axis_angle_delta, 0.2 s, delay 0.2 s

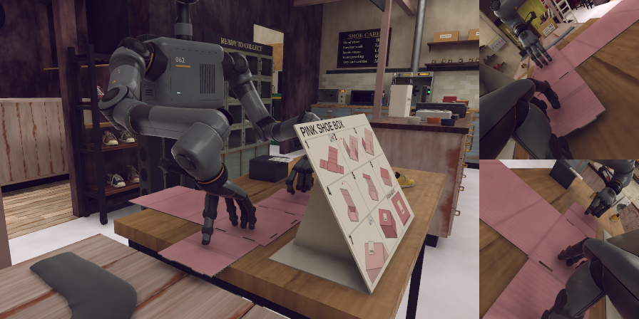R 608 -266 819, 2 -2 -100, -22 97 -2, 96, tips 17 -13 122, 29 106 123, 6 108 124, -18 107 121. L 545 85 814, 2 -14 -99, -23 96 -14, 28, tips 17 -16 107, 27 -78 109, 6 -44 75, -13 -40 67. Base. Camera 1130 -694 1119, -73 66 -20, 67 74 1

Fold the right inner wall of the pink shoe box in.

right position: 0.0 0.1 -0.9; rotation: -0.99 0.14 -0.05 1.6; middle: 0.0 0.2 0.1
left position: 0.0 0.3 -1.3; rotation: 0.39 0.92 0.10 0.1; gripper: 3.0; thumb: 0.0 0.2 0.0; index: -0.1 0.0 0.0; middle: 0.0 0.0 0.0; ring: 0.0 0.0 0.0
base: 0.0 0.0 0.0
